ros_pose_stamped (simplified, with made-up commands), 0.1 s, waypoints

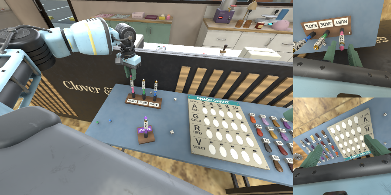R 399 -280 1180, 0 0 -100, 0 100 0, 110. L 565 296 1029, 0 0 -100, 17 99 0, 31. Base. Head 22 47. Camera 147 30 1386, 63 26 -73, 38 -92 0
right_pose: {position: {x: 0.3987, y: -0.2801, z: 1.1796}, orientation: {x: 0.001, y: 1.000, z: -0.002, w: 0.002}}
right_gripper: {position: 0.1100}
left_pose: {position: {x: 0.5649, y: 0.2956, z: 1.0288}, orientation: {x: 0.086, y: 0.996, z: -0.001, w: 0.001}}
left_gripper: {position: 0.0307}
base: {forward: 0.0000, left: 0.0000, turn_left: 0.000}
head: {pan: 0.392, tilt: 0.825}

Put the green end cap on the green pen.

right_pose: {position: {x: 0.3986, y: -0.2799, z: 1.1802}, orientation: {x: 0.001, y: 1.000, z: 0.001, w: 0.000}}
left_pose: {position: {x: 0.5649, y: 0.2956, z: 1.0438}, orientation: {x: 0.085, y: 0.996, z: -0.001, w: 0.001}}
left_gripper: {position: 0.0306}
head: {pan: 0.380, tilt: 0.823}
